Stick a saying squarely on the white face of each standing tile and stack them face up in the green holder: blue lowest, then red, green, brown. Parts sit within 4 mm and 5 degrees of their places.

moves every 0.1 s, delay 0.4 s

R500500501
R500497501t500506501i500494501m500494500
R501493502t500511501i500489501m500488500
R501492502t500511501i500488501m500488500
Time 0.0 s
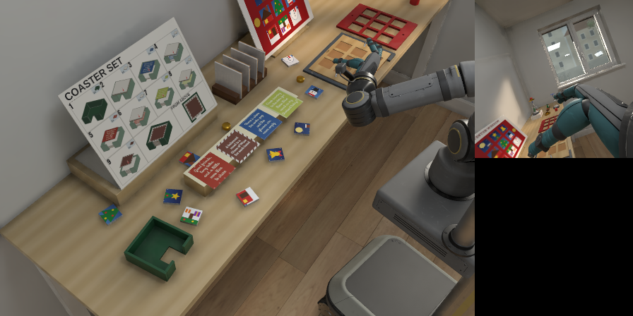C550 R574680492465526590587472542080t513490603i518589604m503590605e641649434

Rt500512500i500489500m500488500
R500498501t500511500i500489500m500488500
Rt500512500i500489500m500488500
Rt500513500i500489500m500488500
Rt500511500i500489500m500488500
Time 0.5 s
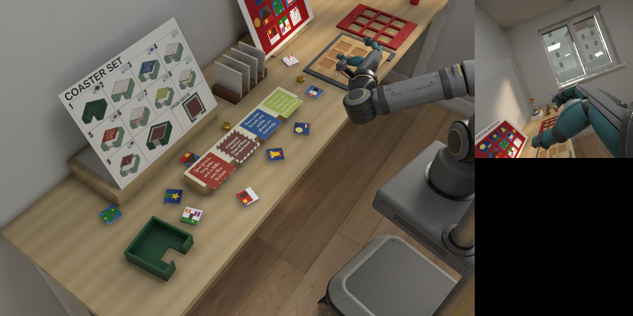C550 R574678492465526590587472542065t513500605i518578606m503578605e642649434

Rt500502500i500498500m500499500
Rt501512498i500491498m500495499
R500500502t500502500i500497500m500497500
Rt500503500i500497500m500496500
Rt500508498i500494499m500496499
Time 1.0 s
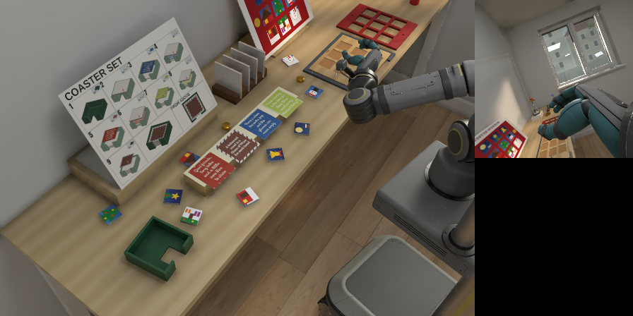C550 R574677492465526590587472542032t513517605i518561606m503561605e642649434

Rt500499500i500499500m500499500
Rt500499500i500501500
Rm500501501
B501499500
B508496500
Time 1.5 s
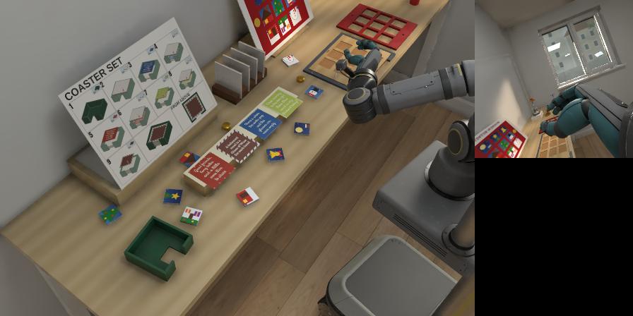C550 R574677492465526590587472542020t513524604i518555605m503557605e642649434

B520491500
B533485500
B543480500
R500500503 B550476500
B553474500
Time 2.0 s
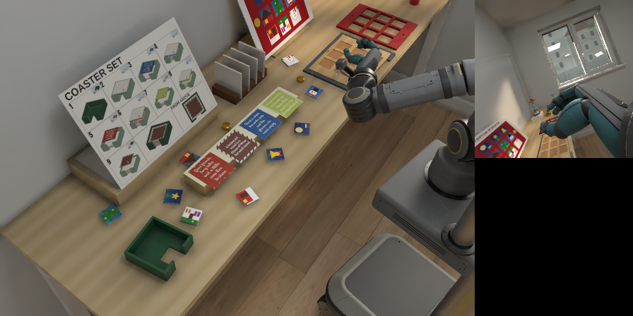C550 R573677494465525590587472542024t513521604i518558605m503558606e641649435

B553475500
B549477501
B542480501
B531485500
B519491500
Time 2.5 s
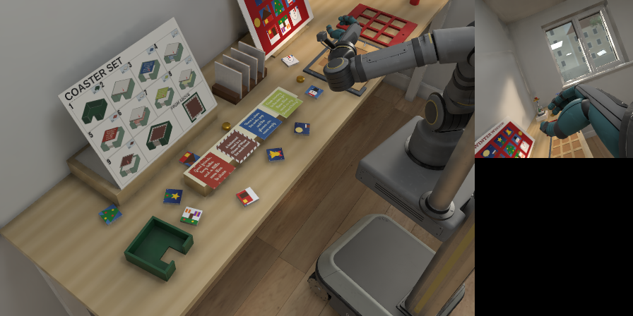C550 R565677522465526590587472542024t513521604i518558605m503558606e634649460

hold
hold
hold
hold
hold
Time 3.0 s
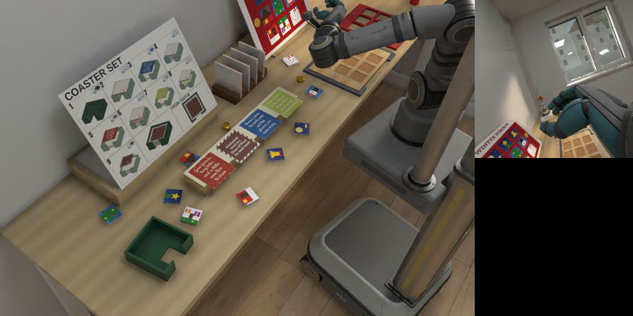C550 R559678540465526590586472542024t513521604i518558605m503558606e628649481

R494505507504496494500
R488510512508491488500
R480516519513486482500
R475519522515482479500
R471521525517480476500
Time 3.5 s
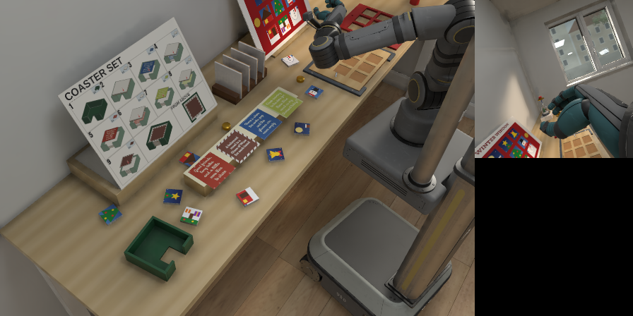C550 R559677540465526590586472542024t513521604i518558605m503558606e628649481

R470521526517480475500
R471519525515482477500
R473516524513484479500
R476514522512485481500
R477513521512485482500
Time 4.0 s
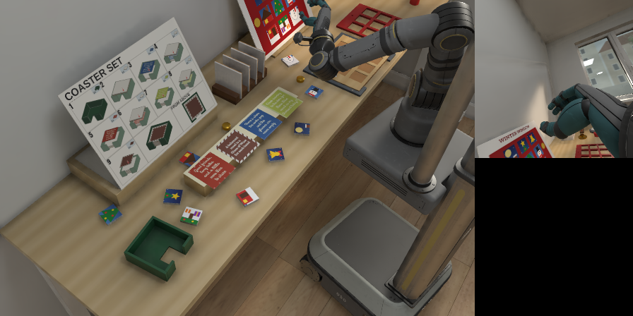C550 R548685549450519585560437549024t513521604i518558605m503558606e621651478

R477513521513483480500
R478514521515482478500
R482514518514483478500e473513509
R487513514513485481500e479510512
R492511511512485482500e483508512
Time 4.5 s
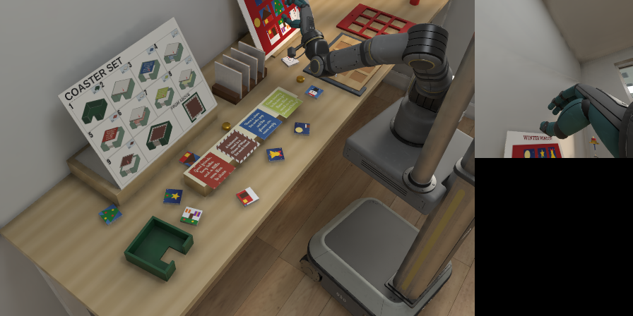C550 R536692559436519575524413543024t513521604i518558605m503558606e607659470

R495511508513484481500e484509512
R498512506514483479500
R500514504515482478500
R503513502513484480500
R505511500512486482500
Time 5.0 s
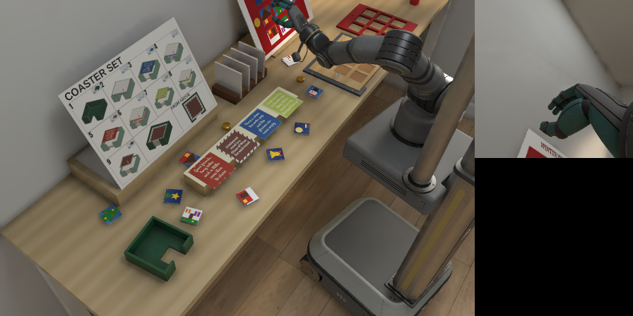C550 R528698565426527562484404523024t513521604i518558605m503558606e595666473

R506510500512486482500
R505511500514484480500
R503513502515482478500
R501515503516481476500
R499515505517480475500e481520519
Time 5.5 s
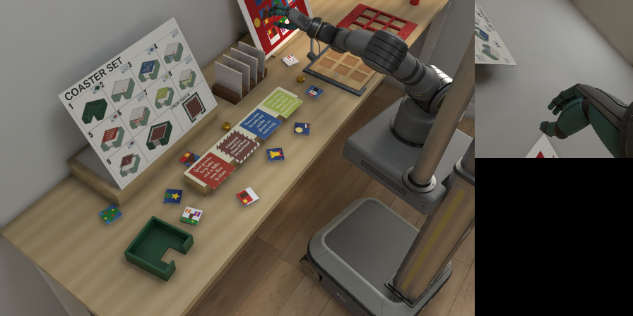C550 R529704565423539550452413494024t513521604i518558605m503558606e588670479

R497515506517480474500e481522520
R495516507517480474500e483522520
R494516507517480475500e486521520
R494515507517480476500e491514520
R494514506516481476500e496507518
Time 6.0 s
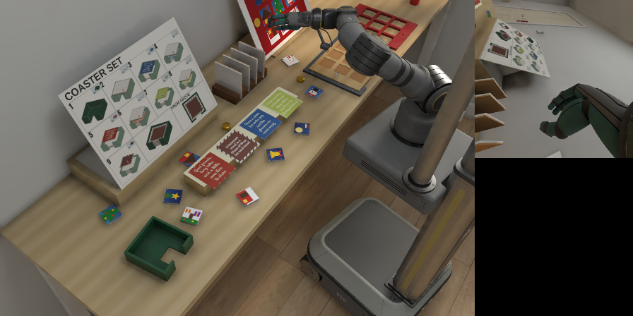C550 R529711566427556540431442456024t513521604i518558605m503558606e581676485

R496512505514484480500e499501515
R497509504511488484500e501498510
R498504503507493491500e501498506
R499501502503497496500e501499503
hold
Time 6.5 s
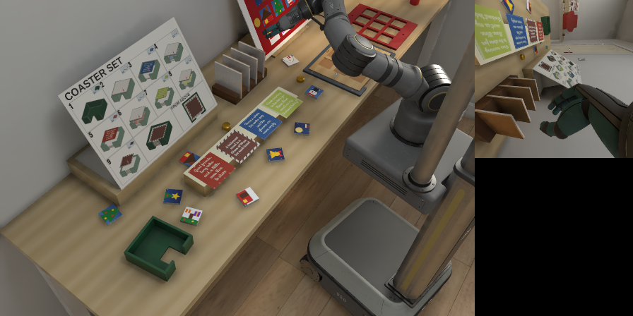C550 R527719569442572537436487424024t513521604i518558605m503558606e575684495

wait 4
R501499500
hold
R500499500
R500500500
hold
hold
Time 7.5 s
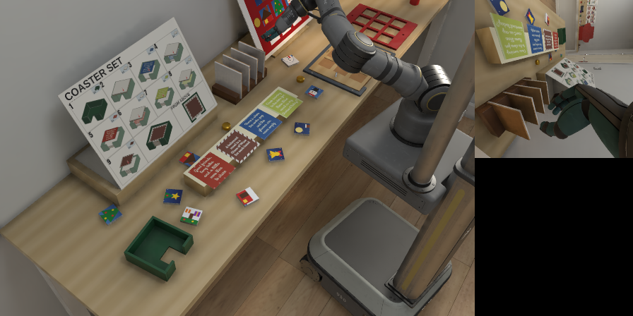C550 R526721570447576538442500418024t513521604i518558605m503558606e575684498

R495507505498500498500
R488514509496500495500
R482521513495500494500
R481524514496500494500
R484524513
R488520510499500499500
R493511505
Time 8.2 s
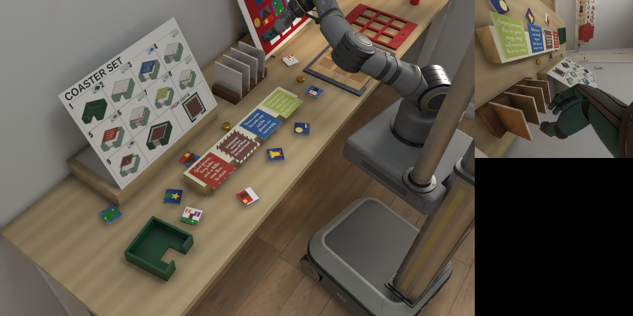C550 R524724571449578536442500418024t513521604i518558605m503558606e575685500

hold
R500500501
hold
hold
R496508504
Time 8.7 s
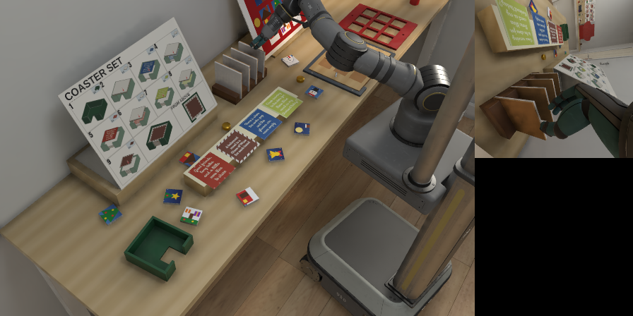C550 R517734576453582533442500418024t513521604i518558605m503558606e573691508

R491517507e500506510
R488522510e501507514
R489520509e501507514
R493512506e501505508
hold
hold
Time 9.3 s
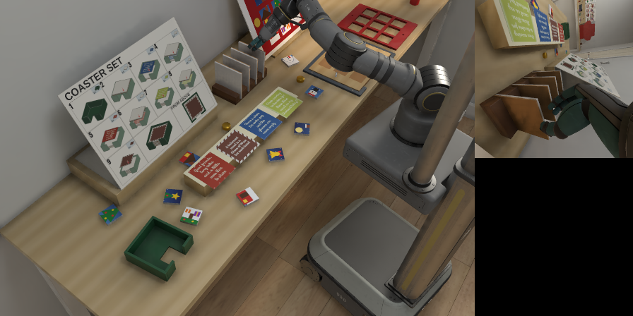C550 R516737577453582533442500418024t513521604i518558605m503558606e573693510

hold
Rt500504500i500496500m500494499
hold
Rt500504500i500495500m500495500
Rt500504500i500495500m500496500
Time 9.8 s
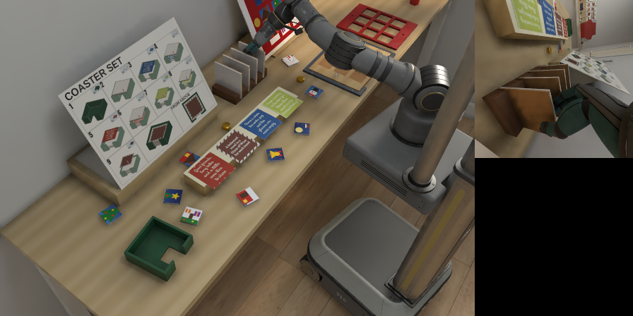C550 R512742579453582533442500418024t513521604i518558605m503558606e574695514

Ri500495500m500496500
Rt500503500i500495500m500495500
Rt500503500i500495500m500495500
Rt500504500i500495500m500495500
Ri500495500m500495500
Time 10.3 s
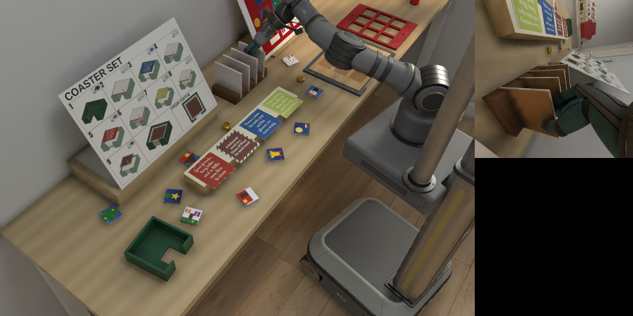C550 R512742579453582533442500418013t513525604i518552605m503551605e574695513

Rt499500500i500495500m500499500
Rt501510497i499494497m500497498
Rt502522491i499488493m500494496
Rt504530485i498483490m501491495
Rm501491495
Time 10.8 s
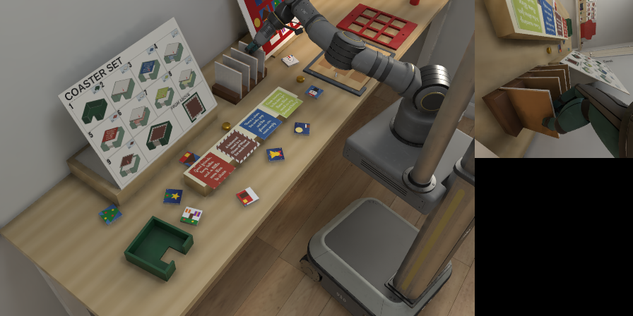C550 R512742579453582533442500418005t513528605i518546606m503545606e574695513

Ri498482491m501490495
hold
R501494500
R501483500
R504473498500501500500
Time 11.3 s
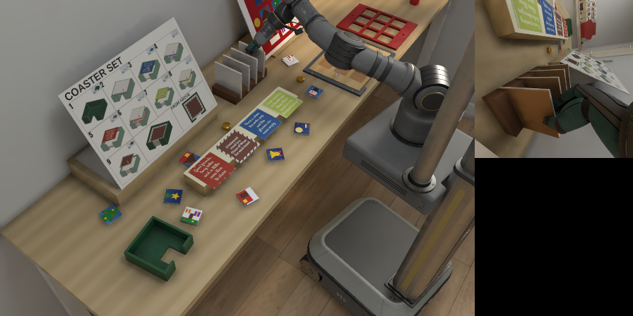C550 R512742579453582533442500418001t514531604i519545605m504545605e574695514

R510468494499504502500
R519472487499508504500
R529481479498512507500
R537489474497515508500
R540493472496516509500
R541494472496516509500
